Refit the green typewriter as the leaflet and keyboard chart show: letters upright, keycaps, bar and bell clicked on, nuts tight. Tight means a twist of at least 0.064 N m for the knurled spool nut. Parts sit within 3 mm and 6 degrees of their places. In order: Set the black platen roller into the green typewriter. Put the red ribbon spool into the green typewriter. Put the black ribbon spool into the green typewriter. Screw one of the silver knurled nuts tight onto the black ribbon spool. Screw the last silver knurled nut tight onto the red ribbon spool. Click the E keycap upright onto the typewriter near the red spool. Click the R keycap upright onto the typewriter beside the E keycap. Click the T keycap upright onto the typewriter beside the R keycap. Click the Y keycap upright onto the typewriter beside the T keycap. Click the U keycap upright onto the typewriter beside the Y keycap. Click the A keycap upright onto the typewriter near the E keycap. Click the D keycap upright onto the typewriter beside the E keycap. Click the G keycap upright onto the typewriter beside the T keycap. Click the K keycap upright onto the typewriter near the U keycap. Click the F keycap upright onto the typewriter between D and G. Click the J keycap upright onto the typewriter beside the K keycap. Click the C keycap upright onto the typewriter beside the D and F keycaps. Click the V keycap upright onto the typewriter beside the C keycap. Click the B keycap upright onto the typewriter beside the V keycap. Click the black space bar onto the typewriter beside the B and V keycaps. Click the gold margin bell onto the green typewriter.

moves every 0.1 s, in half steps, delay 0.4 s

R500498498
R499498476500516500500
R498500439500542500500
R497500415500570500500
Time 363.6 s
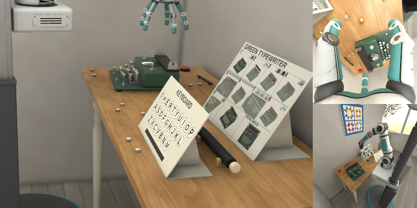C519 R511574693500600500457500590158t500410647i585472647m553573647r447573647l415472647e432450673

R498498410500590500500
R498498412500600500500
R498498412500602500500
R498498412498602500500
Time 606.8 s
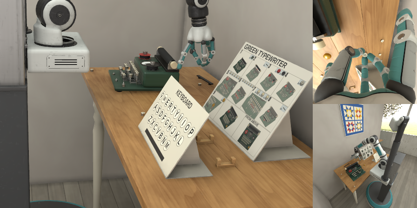C519 R551608705519598504576488436011t500487647i601467639m508511647r492511647l401468639e463487668

R385490542491468493500
R384494545497488497500
R386496544
R387506542
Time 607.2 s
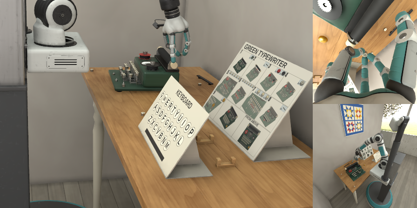C519 R529603714532595506595468503011t500487647i598468640m508511647r492511647l402469640e444478666

R387520542
R395542540
R411562536
R437580525
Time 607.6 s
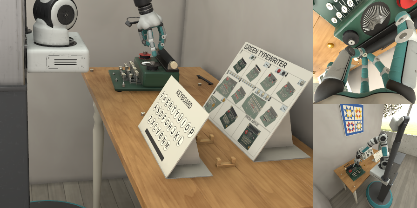C519 R507601723535594507592465519011t500487647i598468640m508511647r492511647l402469641e432475663

R462584514
R482572503
R493552499
R497526497
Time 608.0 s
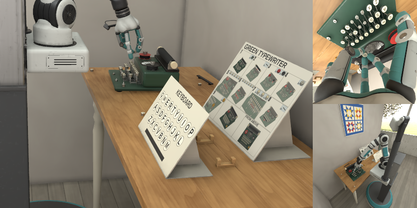C519 R482610733535594506592465519011t500487647i598468640m508511647r492511647l402469641e429475668

hold
R499498498
hold
hold
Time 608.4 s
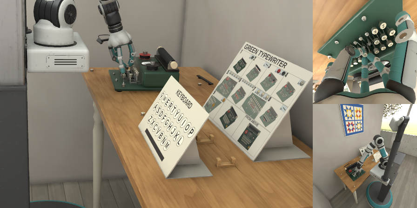C519 R477625735534594506592465518011t500487647i598468640m508511647r492511647l403469641e433480681

hold
R501498497
R502498499t500506497i500500501r504497498
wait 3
R498502496500502500500
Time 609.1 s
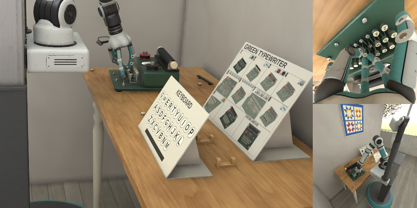C519 R477626735534594507592466518011t500487647i598468640m508511647r492511647l403469641e434480682

R498506496503504501500
R498508496503504501500
R498508496500502500500
R499506498
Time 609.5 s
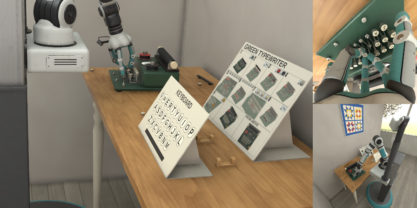C519 R477626735534594507592466518011t500487647i598468641m508511647r492512647l403469641e434481682

R499506498
R501504497
hold
hold
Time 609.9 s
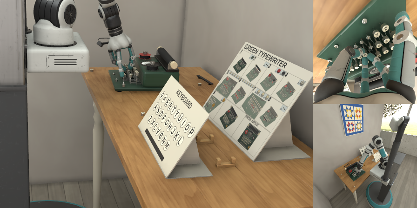C519 R477628735534594507593466516011t500487647i598468641m509511647r493511647l403469641e434481683

Rt500502499m498499499r501499499
R501502497501502502500t500501500m499500500r500501500
Rt500499500m500501500
R501502497500498500500m501501500r499501500
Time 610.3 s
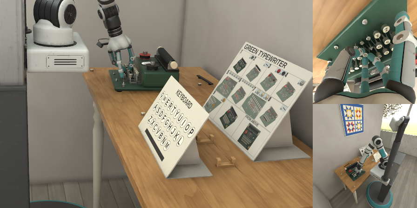C519 R477628735534594506593465516011t500487647i598468641m509511647r493511647l403469641e434482684

Rt500499499
R501502497500498500500t500499499m501502500r498502500
Rt500496500m502505500r496505501
Rm503505500r495506501
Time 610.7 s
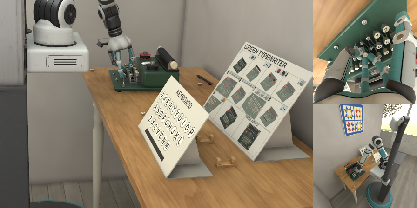C519 R476628735534594506593466515012t500486647i598468641m509511647r493511646l403469641e434482684

Rm503506500r495507502
Rm502505501r495507503
Rt500501500i505498497r494507504l494498496
R499486498t500505500i515495488m497498501r498501503l485495489
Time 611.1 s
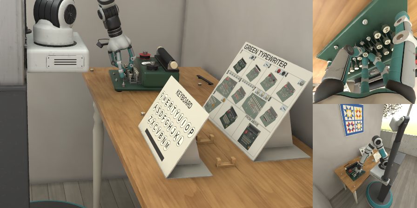C519 R477629735534594507592465516014t500484647i598468641m510512646r493511645l403469641e434482684

R497464497t500506500r499500503
R498466490499498507500t500506500m496496500r502497501
R502486480496498515500t500505499m496495499r504495499
R505500481496498515500m496495499r504495499
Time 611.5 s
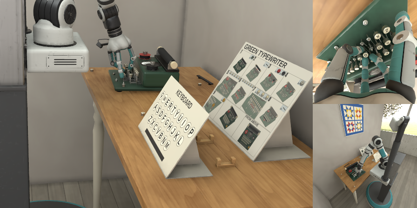C519 R476629735534594507592465516019t500482647i599468640m513516646r492512644l402468640e434482684

Rm497495500
Rt500503499i503499497m499498499r501498499l501500500
Rt500504498i500500499m498498498r502497498l503501503
Rt500500499i504499496m498499499r501499499l499500499
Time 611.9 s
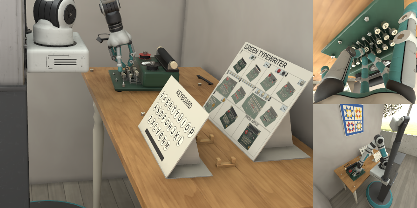C519 R476624733529596505594470518011t500489647i609465633m509513647r492511647l388464630e433479678

Rt500498501i502499498r501501500
R496500502501504502500i502499498r501501501
R486504513501518502500i502499498m499499500l497499497
R476508521500530500500
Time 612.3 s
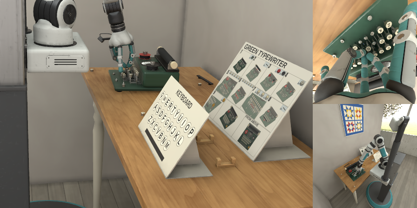C519 R476624732526596505595474518004t500492645i608465633m507509646r493508646l389464631e434479678

R485510515499522498500
R497510503l498499498
R506506498
R507502497
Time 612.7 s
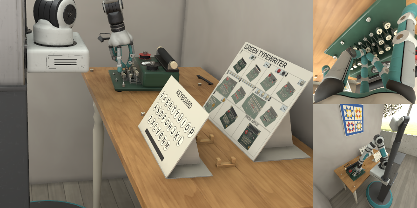C519 R475625733525597504596475513005t500490646i607465634m507509647r493508647l390465632e434480679

R508500499
R506500499m498500500
R508500499
Rm498502500
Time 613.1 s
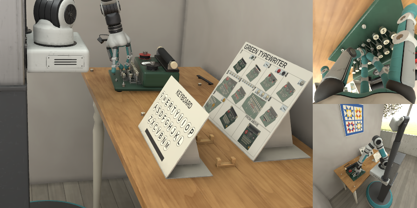C519 R474627735526596500596474503005t500490646i607465634m507508647r493508647l388464630e434481683

R506496498r501503500
R504490494500496500500m498502501r502504501
R504486483500482500500r501502500
R502486475500470500500m499499500r501500500
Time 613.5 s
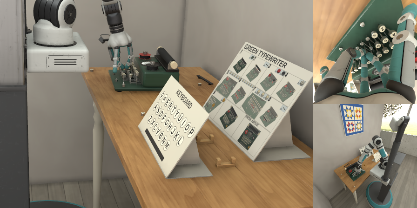C519 R475627735526596501596474504003t500490646i607465634m507507646r493506646l387463629e435481683

R500490480500478500500i504499497m499499499
hold
hold
Ri504499497
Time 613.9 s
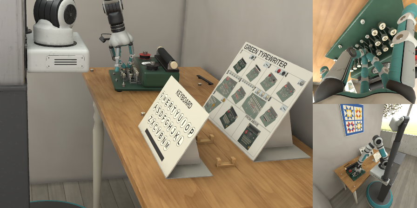C519 R476625734526597502596474509006t500490646i607465634m507509648r493509647l387463629e434480681

hold
R500500500502498499500
R499504507502494499500
R497510514500490500500
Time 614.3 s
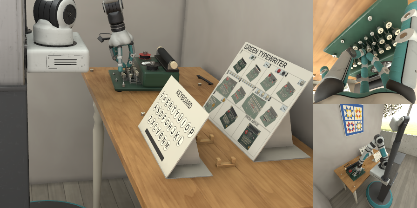C519 R476624732526597504595474518005t500490647i610464632m507509647r493508647l387463629e434479678

R498510512
R498508505
R498504501
R499502498501502502500
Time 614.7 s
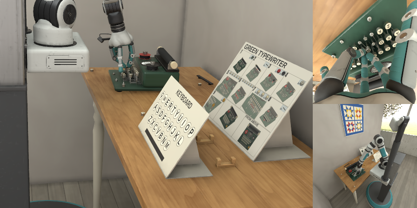C519 R476625733526596506594474520005t500490647i612464630m507509647r493508647l387463629e434479679

R499502498501512502500
R500502500500520500500
R500502500500516500500m499499499r502499499
R499500498
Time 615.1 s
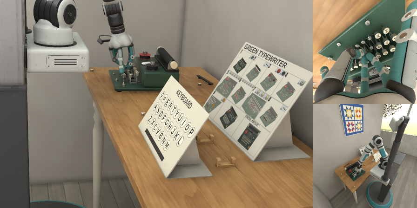C519 R476627735526596506594474523005t500490647i612464630m507509647r493508647l387463629e435480681

R498498496m498500500r503499499
R499494494500496500500m499500500
R502486484500492500500r502500500
R503482477500490500500r501500500
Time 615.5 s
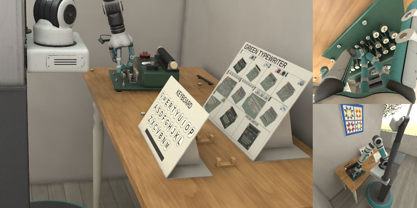C519 R476627735526597504596474513005t500490647i612464630m507508647r493508647l387463629e435481682

R502488484
R499496494500498500500
hold
hold
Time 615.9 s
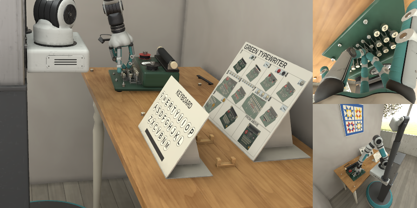C519 R476625734526597504595474516005t500490647i612464630m507508647r493508647l387463629e434480680

R499504507
R496510515
R497510514
R499508507
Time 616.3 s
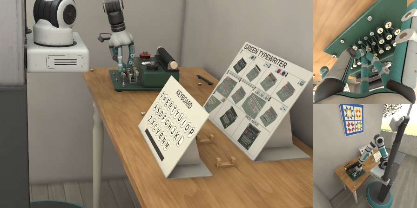C519 R476624732525597505595474518005t500490647i612464630m507508647r493508647l387463629e434479678

R498508501
R499508498
R498512496
R498514496
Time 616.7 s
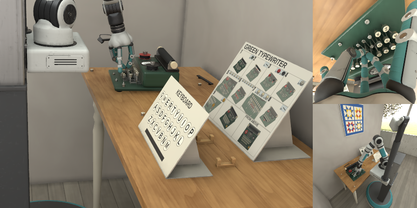C519 R476626734525597505595474518005t500490647i612464630m507508647r493508647l387463629e435480681

R498514496r503500499
Rr503499499
R498504496
R498492494r504499499
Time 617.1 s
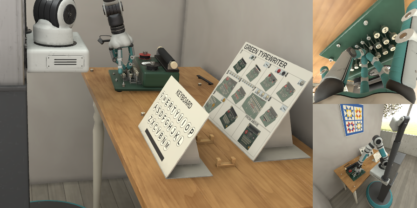C519 R476627735526596505595474518005t500490647i612464630m506508647r492508647l387463629e435481682

R502484484m499499500r504499499
R503482477r502499499
R503486481r501500500
hold
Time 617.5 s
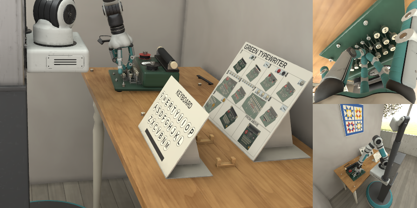C519 R476627735526596505595473518006t500490647i612464630m506509647r492509647l387463629e435481682

Rr501500500
Rm499500499
R499494498t500498500m500501499r500501499
R503472497t500495500m502504499r498504499
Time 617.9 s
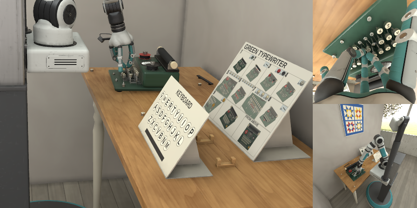C519 R476624732525597505595474518005t500490647i612464630m507508647r493508647l387463629e434479678

R509446496500502500500t500492500m504507500r496507500
R528422490502508504500t500490500m505509500r494509500
R552410484502512506500t500489500m506510500r493509500
R581420476503518507500t500489500m507510500r493510500
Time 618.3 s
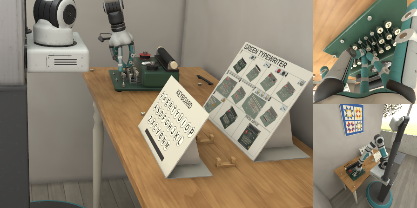C519 R476624732525597505595474518005t500490646i612464630m507508647r493508647l387463629e434479678

R601440472503522507500t500491500m506508500r494508500
R616464470503524507500
R621482468503524507500
R625494466503524507500
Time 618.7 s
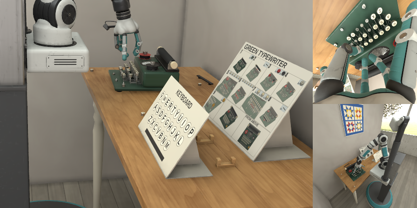C519 R483609730524597505596476513025t500479646i612464630m512516646r488516646l387463629e430475666

R622500465501524506500
R622502465501526506500
R622504465502526506500
R622504465502524506500
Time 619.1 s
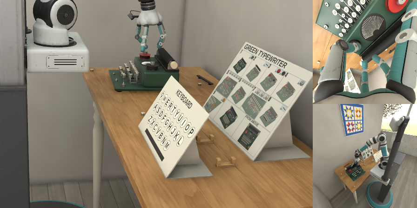C519 R506600724518598504598482496044t500470646i612464630m517524646r482524646l387463629e437476666

R620504466501524506500
R620510466501524506500
R618520467501524506500
R613538469501524506500
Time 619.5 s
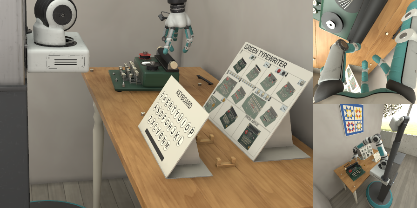C519 R530600718513599503597488480044t500470646i612464630m518524646r482524646l387463629e453482670

R605554470501524506500
R589576475500524504500
R569594479500522504500
R545600487499518503500
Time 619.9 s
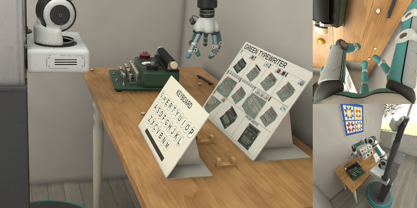C519 R560603710506600502592495460044t500470646i612464630m518524646r482524646l387463629e472495672

R527592491498512501500
R511574495
R502554499
R497526499
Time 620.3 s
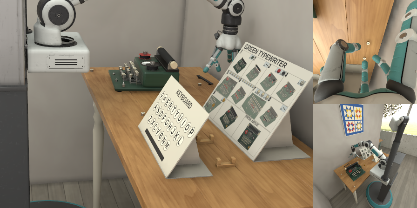C519 R579619705501600500583500445044t500470646i612464630m518524646r482524646l387463629e490516673

R497506499502500499500
R499498498
hold
R499502498t500501500r501499500
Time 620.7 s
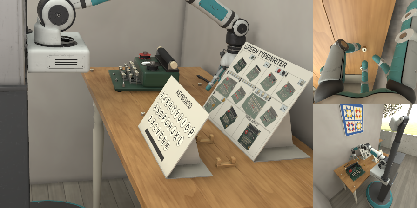C519 R583636704500600499580500440044t500470646i612464630m518524646r482524646l387463629e496528675

R497512497t500505500m498497500r503497500
R495522498t500508500m496494500r505494500
R497520497t500510500m494491500r506492500
R497512499t500511500m493491500r507491500
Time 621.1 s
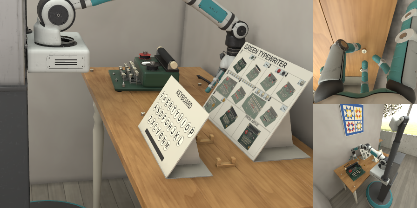C519 R583637704500600500580500440044t500470646i612464630m518524646r482524646l387463629e497529674

Rt500511500m493491500r507490500
Rt500505500m494492500r504494500
Rt500505500m497496500r503496500
Rt500502499m500499499r501499499
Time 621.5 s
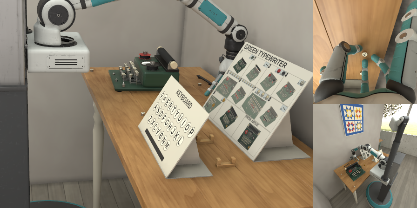C519 R583641704500600500580500440031t500477647i612464630m514520646r486520647l387463629e497531675

Rt500505497i499500501m499499498r502497498l502501502
Ri496501503m499498498l505502504
Rt500505498i495501504m498497498r502496498l506502505
Ri495501504l505501504
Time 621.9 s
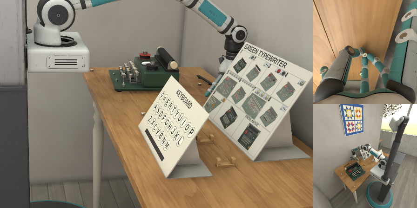C519 R583641704500600500580500440012t500486647i612464630m508511647r491512647l387463629e497531675

R495498498i494502505l502500501
R483486501500492500500
R467476505500484500500
R449478513500472500500
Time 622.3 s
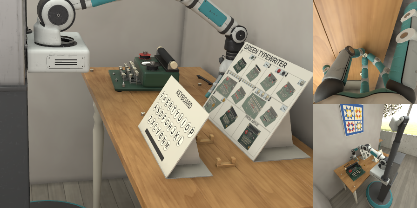C519 R583642704500600500580500440011t500487646i608465633m508512646r492512646l393466635e497531675

R436494514500464500500
R450510510500472500500
R472518505500486500500
R489514500
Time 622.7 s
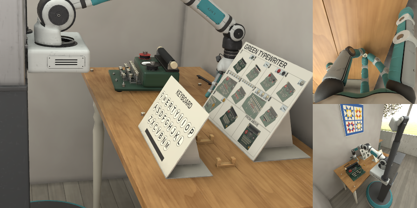C519 R580639705500600500583500445011t500488647i603467638m508512646r492512647l399467639e495526675

hold
hold
R499500498t500502499m499499499r501498499l498499499
R499500498500502500500t500500499m500499500r500499500l499500500
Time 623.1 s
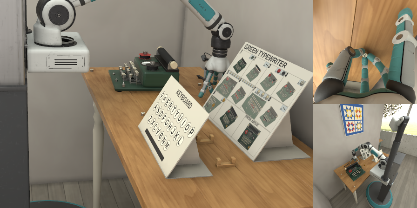C519 R570641708500600500593500462011t500488647i602467638m508512646r492512647l400467640e491520677

Rt500499500m500501500r500501500
R499500498500502500500t500499500m501501500r499501500
R499500498500504500500t500499500r499502500
R499500498500510500500t500498500m501501500
R499500498502542499500t500494500i501500499m503504500r496505500
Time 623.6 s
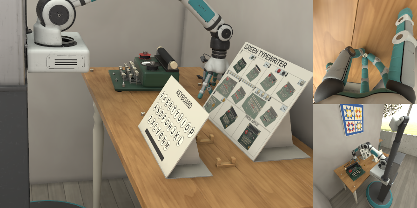C519 R569642708500600500592500462012t500487647i602467638m508512646r492512647l399467639e491520677

R499498498502576499500t500490500i505498496m504506500r495507500l493498495
R497498497500592500500t500490500i508497493r494507500l495498496
R499498498500596500500t500492500i508497493l491497492
R499498498500596500500t500495501i506498495m501501501r499500501l494498495
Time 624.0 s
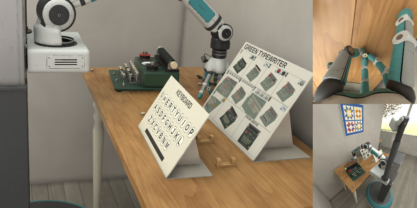C519 R569642708500600500591500458014t500486646i602467638m509513646r491513646l401468640e492520677

R499498498500596500500t500499500i504499496r500500501l490497491
R497498497500596500500t500504499i501500500m499498499r501498499l492498493
R497500497500594500500t500506498i496502503m498497498r502498498l497499497
R499500498502594499500i494502505l501500500
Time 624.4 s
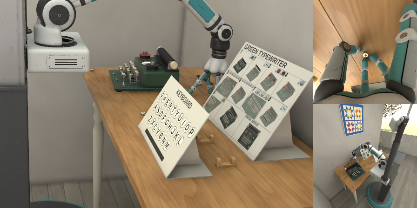C519 R569642708500600500549500413031t500476646i608464633m513518646r486520646l397466638e492520677

R499498498502588499500i494502505l502500502
R499496498500556500500i494502504r500499500
Rt500499502i506498495m501502502r499500502l491497492
Rt500498501i507498494m501501501r499501501l492498493
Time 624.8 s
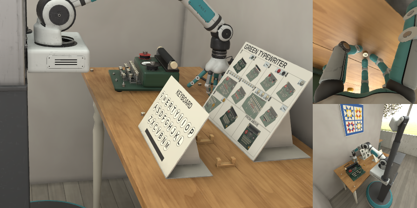C519 R569642708500600500479500402028t500478645i611464631m512517646r487518646l392465634e492520677

R498498496500500500500t500501500i502499499m499499500r501499500l497499497
Rt500499500i503499497m500501500r500501500l497499497
Rt500502499i500500501m499498499r501498499l501500500
Rt500503499i496501503m499498499r502498499l505502504
